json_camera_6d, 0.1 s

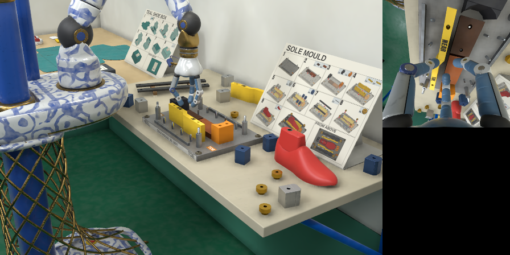R -10 -86 1599, -1 94 34, 97 -7 23, 31, tips 0 -24 147, 21 12 147, -21 12 147. Base. Camera 1487, -1 -92 -40
{"arm": {"position": [-0.010, -0.086, 1.599], "rotation": [-0.244, -0.328, 0.912, 0.970, -0.073, 0.234], "gripper": 0.031, "thumb": [0.000, -0.024, 0.147], "index": [0.021, 0.012, 0.147], "middle": [-0.021, 0.012, 0.147]}, "base": [0.000, 0.000, 0.000]}

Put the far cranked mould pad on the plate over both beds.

{"arm": {"position": [0.009, -0.104, 1.615], "rotation": [-0.054, -0.339, 0.939, 0.998, -0.009, 0.055], "gripper": 0.032, "thumb": [0.000, -0.025, 0.147], "index": [0.020, 0.012, 0.147], "middle": [-0.021, 0.012, 0.147]}, "base": [0.000, 0.000, 0.000]}
